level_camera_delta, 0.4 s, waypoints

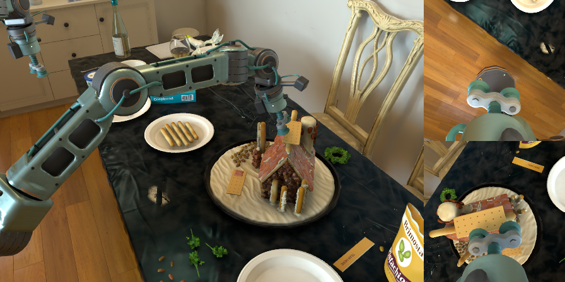R 176 548 820, 38 92 -4, -25 6 -97, 40. L -489 446 958, 9 100 0, 69 -6 -72, 40. Camera 802, -1 58 81, 100 2 0

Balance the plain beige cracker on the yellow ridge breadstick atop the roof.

R445477466526494481500 L499500499500500500500
